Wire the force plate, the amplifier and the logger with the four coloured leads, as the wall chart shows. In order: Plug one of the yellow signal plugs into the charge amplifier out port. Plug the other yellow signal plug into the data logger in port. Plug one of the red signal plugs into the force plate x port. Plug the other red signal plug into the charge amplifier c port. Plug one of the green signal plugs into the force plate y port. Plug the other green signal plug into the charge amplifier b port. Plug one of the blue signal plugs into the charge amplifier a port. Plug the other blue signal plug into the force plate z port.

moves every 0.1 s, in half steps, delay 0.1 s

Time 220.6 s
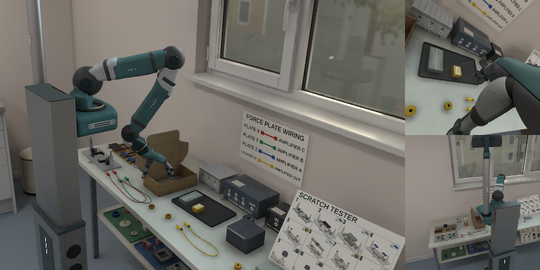C521 R461705648500600501599500512096t515488623i521606624m504606625e474575646

hold
R500504500
R500516500e500518500
R500532500e500534500
R500546500e502546500
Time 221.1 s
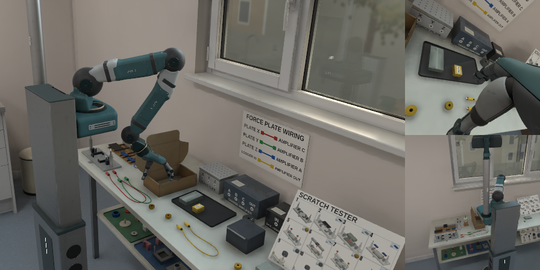C521 R461709648500600501599500512096t515488623i521606624m504606625e475579646

R500548500e502550500
R500544500e502546500
R500536500e500536500
R500536500e500536500
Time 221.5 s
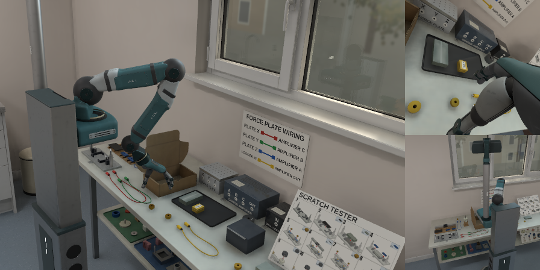C521 R461719648500600501599500512096t515488623i521606624m504606625e475589646

R500538500e500538500
R500536500e500536500
R500534500e498534500
R500526500e496524499
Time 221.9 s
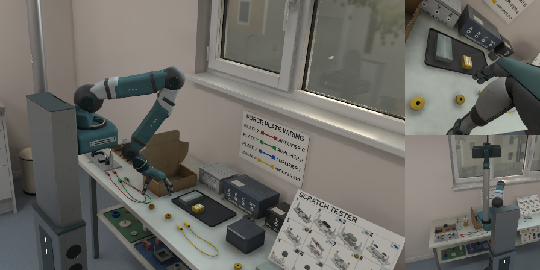C521 R461727648500600501599500512096t515488623i521606624m504606625e475597646

hold
hold
hold
hold
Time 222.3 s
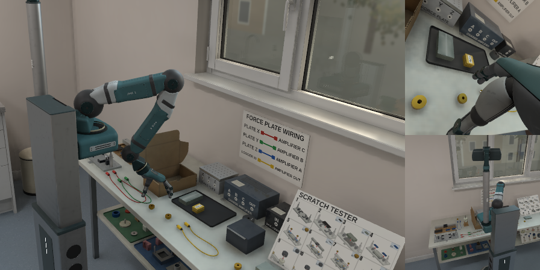C521 R461728648500600501599500512096t515488623i521606624m504606625e474598646

R500502500
hold
Ri499500500m500493500
Ri497500500m500467494
Ri495500500m501445473
Ri495500500m502450457
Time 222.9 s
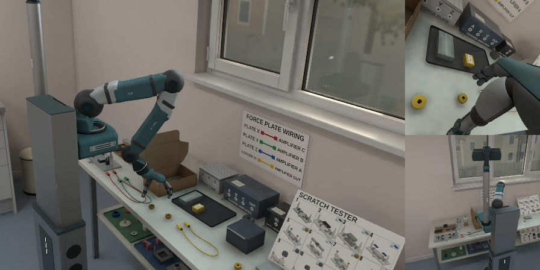C521 R461729648500600501599500512091t515488623i519606624m504583622e474598646

Rm502473461
hold
hold
Rm500500495
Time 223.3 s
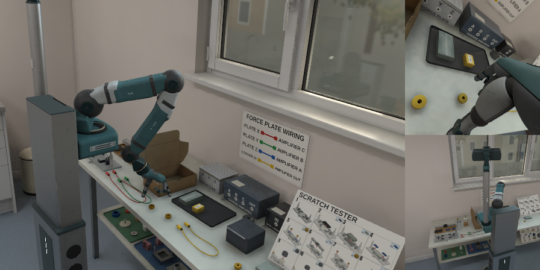C521 R461729648500600501599500512072t515488623i515605624m506543579e474598646

hold
hold
hold
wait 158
R504500499503506503500t500505502i500490502
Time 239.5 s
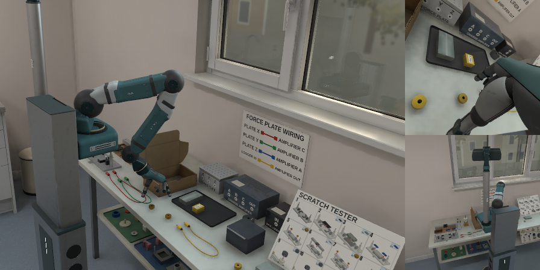C521 R461729648500600501599500512072t515488623i515605624m506544575e474598646

R507500496506514509500t500512501i500483498
R513500493509520512500t500512501i500485496
R515500493511524514500t500511500i500487487
R516500490514528516500t500506499i501488485
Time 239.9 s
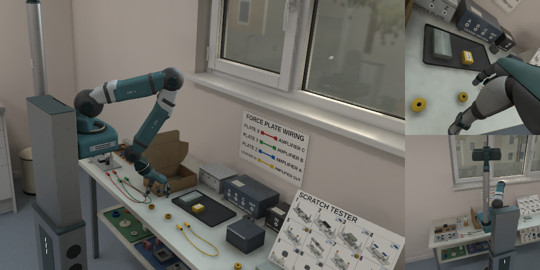C521 R462729648493600507600507501051t515500626i515587621m506544575e473593644

R518500490514530516500t500503497i501489488
R518500490512530516500t500506493i501490495
R518502488512530518500t501511485
R518502488512532518500t500511484i500495500
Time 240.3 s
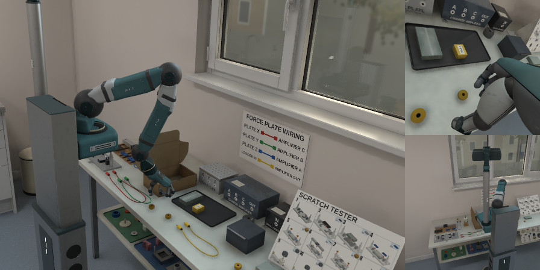C521 R466729646484597519596520480035t516508621i517572608m506544575e471588640

R516500488510532516500t500509489i500495500
R516500488510532516500t501509495i501495500
R518502488510532516500t501511499
R518502488508532517500t500501499i500499499m500500499
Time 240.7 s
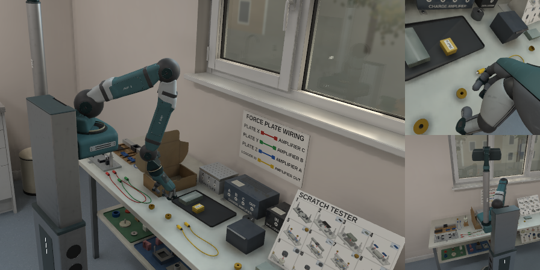C521 R469729645478592532585534459019t517521607i517566608m506544575e470584637

R518500490508532517500t500501499i501496498m500500497
R516500488508532517500t501501500i499500500m500499500
R516502488506532517500t501503500i500501501m500500501
R516502488506532517500t501504500
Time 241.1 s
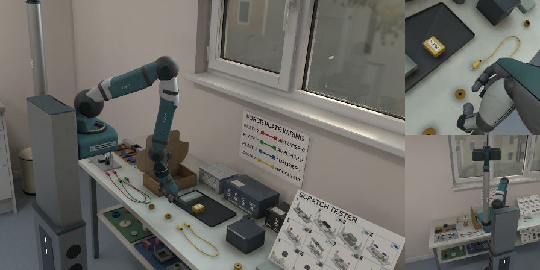C521 R473729643476587543567547443014t517525606i518565607m506543573e469582634

R516502490506532517500t500502499i501498499
R516502490503532516500t500502500i499500500
R516502490503532516500
R516500490502532518500i500501501
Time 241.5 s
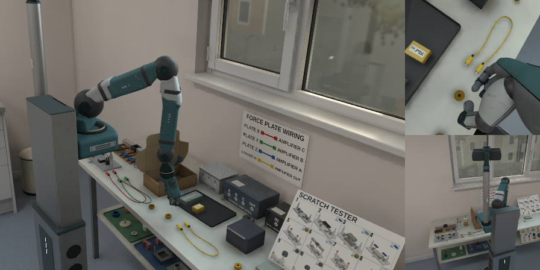C521 R477730642477582552544557430012t518528606i518565607m506544574e469582632

R516500490502534518500
R516502490501534516500
R516502490499532516500
R517502492500532518500
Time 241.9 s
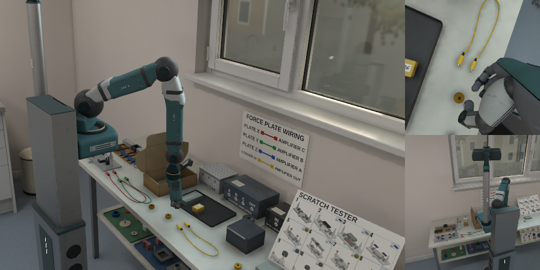C521 R480730640481579558517561423011t517528606i518566608m506544574e469583631

R515502495498532519500
R515500495496532519500
R517500492496532517500
R517502492496530517500
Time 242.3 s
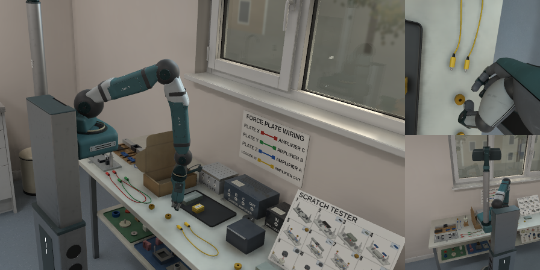C521 R484730638485578561488560421011t517528606i518566608m506544574e470586630

R517502494494530520500
R517500494492532520500
R517500494492532518500
R517500494490530519500
